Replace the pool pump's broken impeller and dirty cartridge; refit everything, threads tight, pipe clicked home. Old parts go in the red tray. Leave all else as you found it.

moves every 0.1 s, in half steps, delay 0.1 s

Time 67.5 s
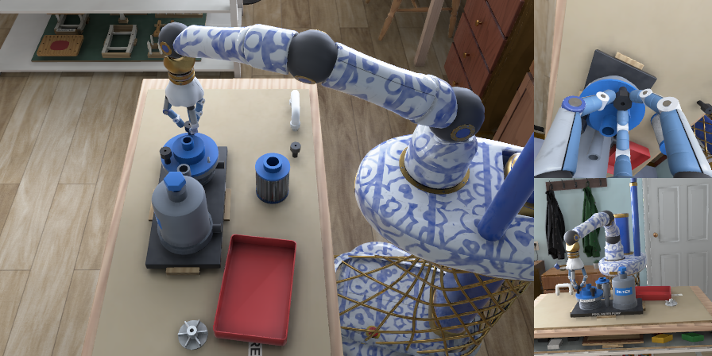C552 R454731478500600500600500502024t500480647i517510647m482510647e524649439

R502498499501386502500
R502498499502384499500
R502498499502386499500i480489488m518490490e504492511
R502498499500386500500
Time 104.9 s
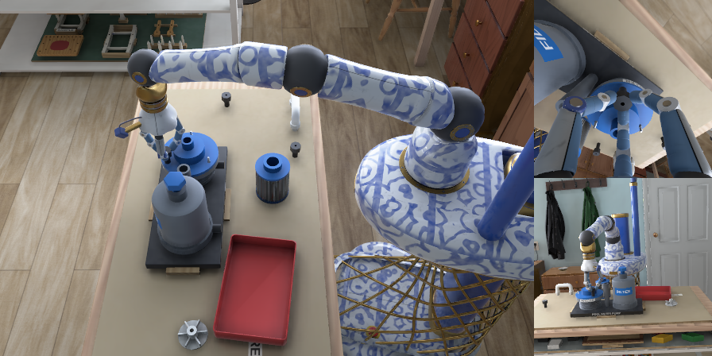C552 R441732455500600500468500595021t500481646i516510646m484510646e521656439

R501498502500388500500
R501498502501390502500t500515493m518488489
R503498501501392502500
R501498502502392499500
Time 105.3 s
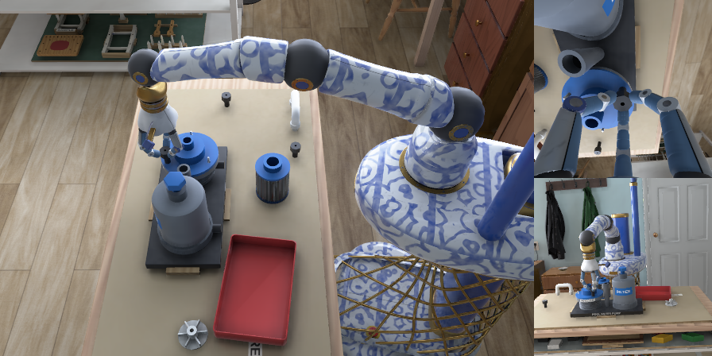C552 R441731455499600500412499547022t500481646i516510646m484510646e521655441

R501498502502390499500
R501498502500388500500
R501498502500388500500
R501498502503388501500
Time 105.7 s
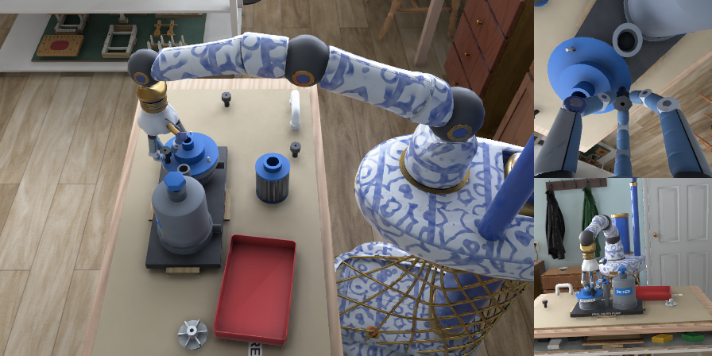C552 R441731455500600500406500466022t500481646i516510646m484510646e521655444

R501498502503388501500
R501498502500388500500
R501498502500392500500
R500498500502390499500
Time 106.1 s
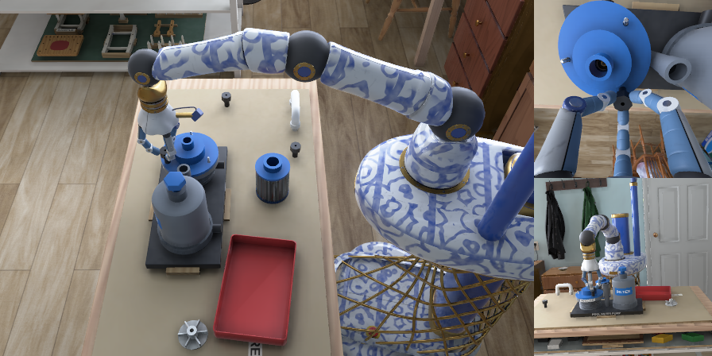C552 R442731455500600500473500404022t500481646i516510646m484510646e522654448

R498498501502388499500
R498498501501390502500
R500498500501390502500i481487488m517487489
R498498501500390500500
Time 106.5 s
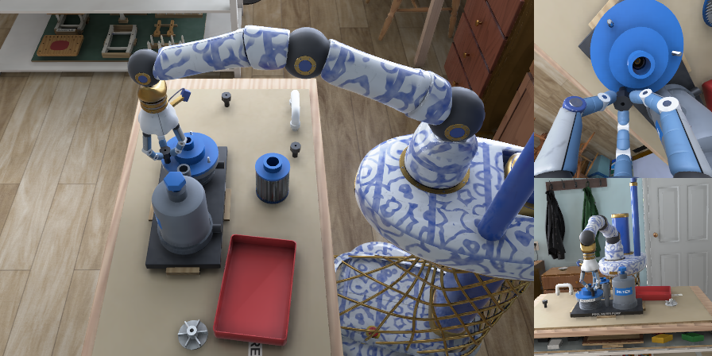C552 R442731455500600500546500411022t500481646i516510646m484510646e522654450

R498498501500390500500
R498498501501396502500
R500498500501420502500
R499500498500448500500
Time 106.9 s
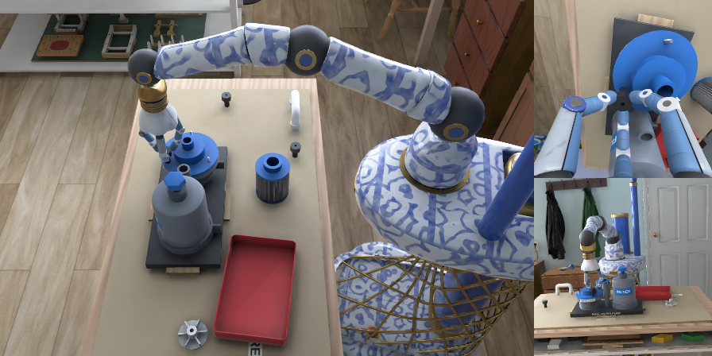C552 R441731455500600500596500471022t500481646i516510646m483510646e522655452

R501502497499462498500e499514523
R499500498500468500500e502522546
R498498501501480502500
hold
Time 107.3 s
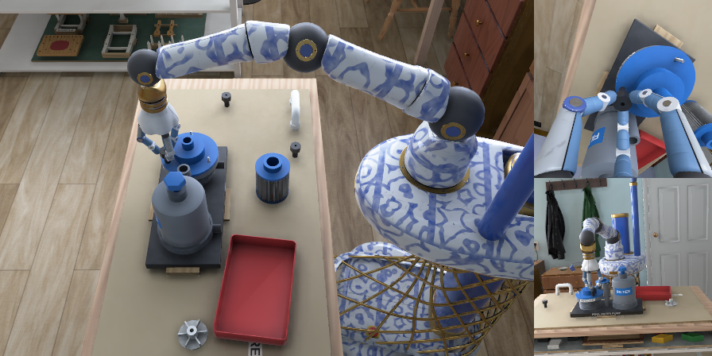C552 R441731455500600500600500500022t500481646i516510646m483510646e522658459

hold
R500500500500500500500
hold
hold
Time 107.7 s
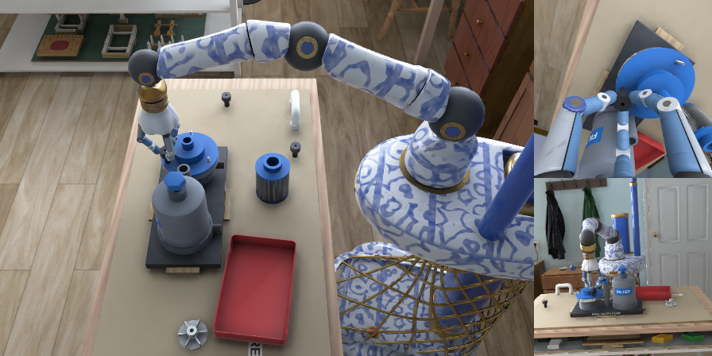C552 R441731455499600500600501501022t500481646i516510646m483509646e522657459

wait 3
Ri482486488
hold
hold
R500498500500502500500t500510495i488491493m512492493
R500498500500504500500t500502499i497498499m503498499
Rt500499500i500501500m499500500
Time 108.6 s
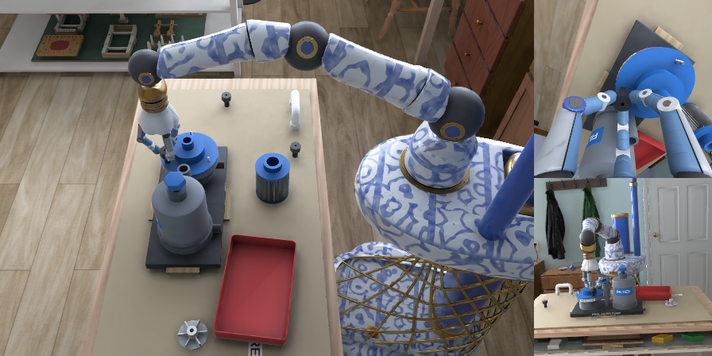C552 R441731455500600500600500499022t500481646i516509646m483510646e522657459

Rt500499500i501501500m499500500
R500496500t500498500i501501500m498501500
R500494500500506500500t500498500i502501500
R500494500498530501500t500498500m498501500
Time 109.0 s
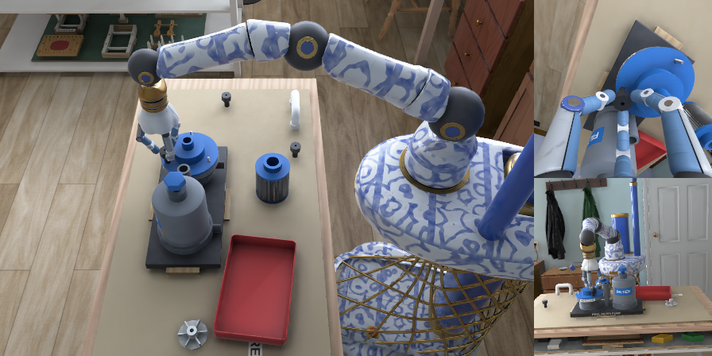C552 R441731455499600501600501497028t500478646i518511647m481511646e523657459

R502498499498558501500
R502500499499584498500i502501500
R500500500499602498500t500499500
R500500500500610500500t500499500i502501500
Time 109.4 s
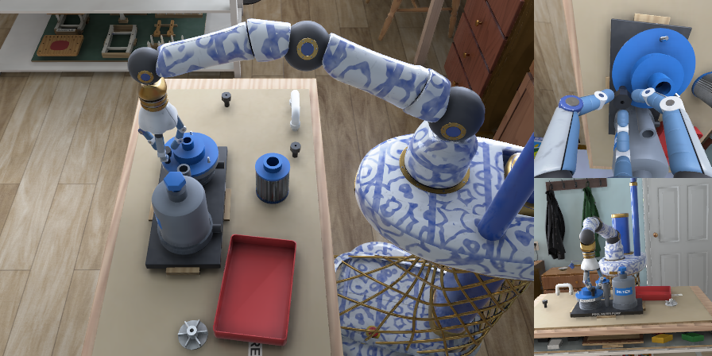C552 R442730455500600500586500450031t500477646i520512647m479512647e523656458

R500498500500610500500t500499500m499500500
R501498502498612501500
R500500500498610501500
R500500500500610500500
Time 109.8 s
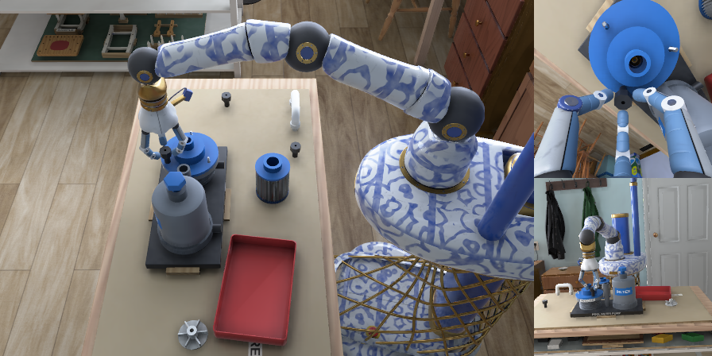C552 R441730455499600500519500402033t500476646i521513647m479512647e522655456

R500500500499610498500
R500498500498612501500
R500500500498610501500
R503498501500610500500
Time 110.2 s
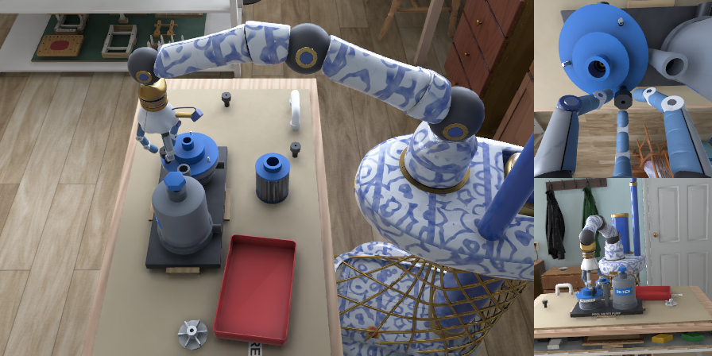C552 R441730455499600500440500420033t500476646i521513647m478512647e522654453

R500500500499612498500
R500500500498610501500
R500500500498610501500
R502498499498610501500
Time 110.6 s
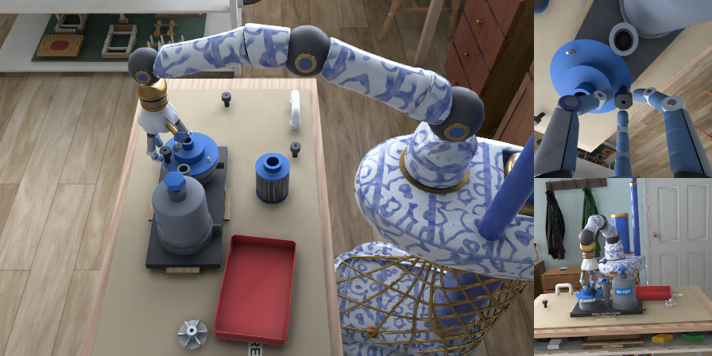C552 R441730455499600500400499492033t500476646i521513647m478512647e522654450

R500500500499612498500
R500498500499610498500
R500500500500612500500
R501498502498610501500
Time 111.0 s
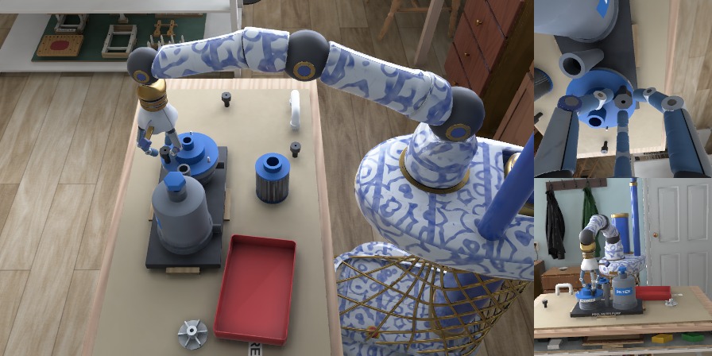C552 R442730455500600500436500577033t500476646i521513647m478512647e522654447

R501498502498610501500
R500500500500612500500
R500500500500610500500
R500500500500610500500
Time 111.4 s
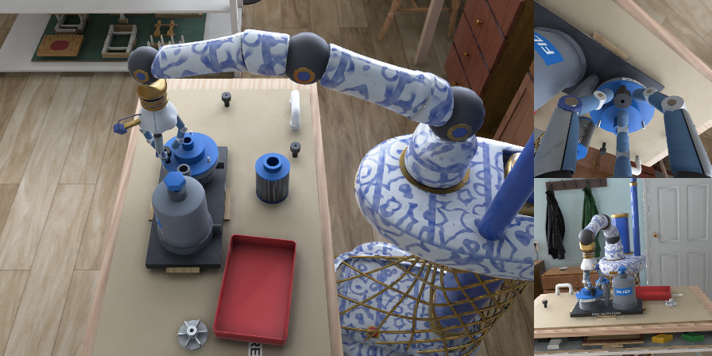C552 R442730455500600500505500600033t500476646i521513647m478512647e521654445

R500500500500610500500
R500500500500610500500
R501498502498612501500
R500498500498612501500
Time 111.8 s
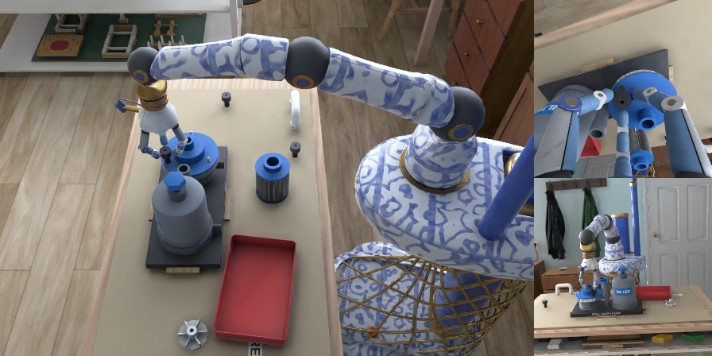C552 R442730456500600500578500562033t500476646i521513647m478512647e521654442

R502500499500606500500
R502500499499578498500
R500500500499550498500
R501502504499540498500e498512482
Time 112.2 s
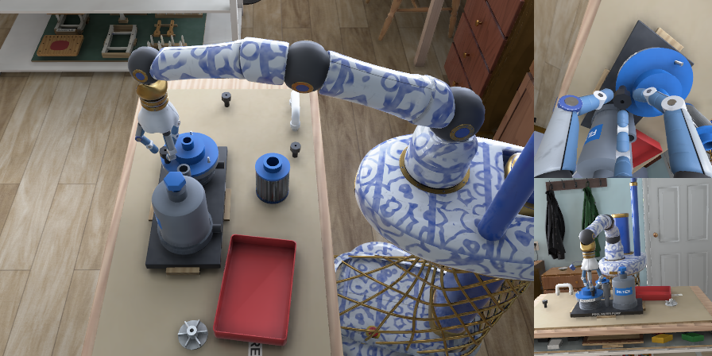C552 R442730455500600500600500499033t500476646i521513647m478512647e521654440

R501502502500534500500e493520460
R499498496501518502500
hold
hold
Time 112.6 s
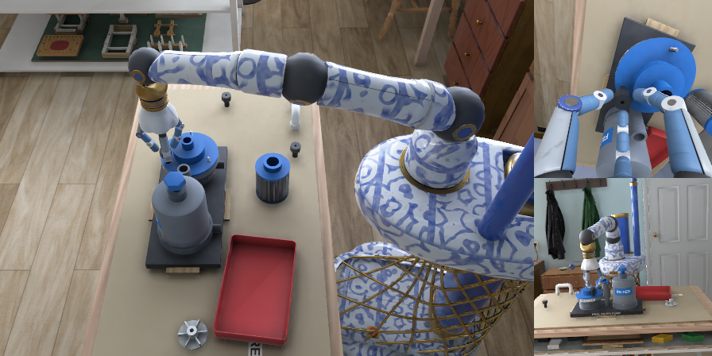C552 R442730455500600500598500479033t500476646i521513647m478512647e520657434

hold
R499504498t500503500i497498500m503499500
R499508498500498500500t500505500i495497500m505498500
hold
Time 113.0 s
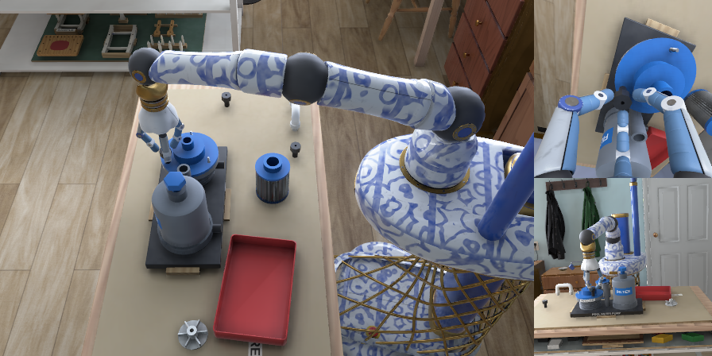C552 R442731455500600500598500480030t500477646i520512647m480512647e520657434

R500500500500494500500t500505500i495497500m504497500
R500498500500470500500t500501499i498499499m501499499
R500500500500442500500t500506497i491494495m509495496
R500500500500416500500t500512494i484490490m516491491
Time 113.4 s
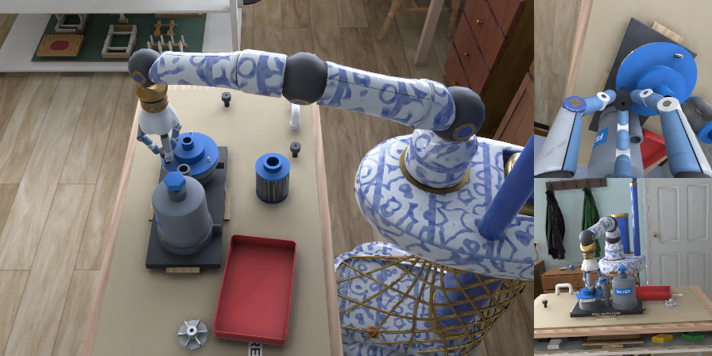C552 R442731455500600500600500503024t500480646i517511647m482510647e520657435

R500498500502398499500t500516493i480487488m521488488
R500498500503392501500m520489488e498498501
R500498500501390502500t500515493
R500498500500390500500
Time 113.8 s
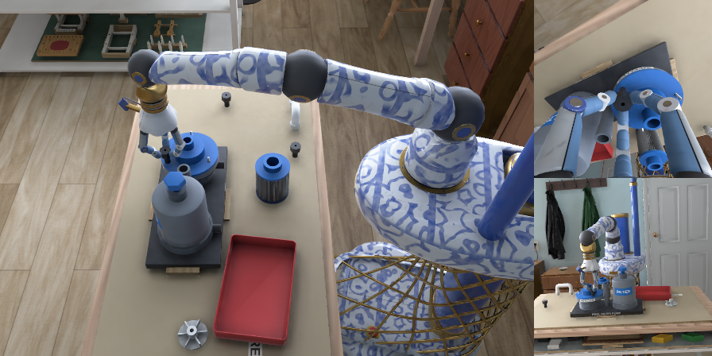C552 R442732455500600500567500574022t500481646i516510646m483510646e520657436

R500498500500388500500
R500498500501388502500
R500498500501390502500
R500498500502390499500
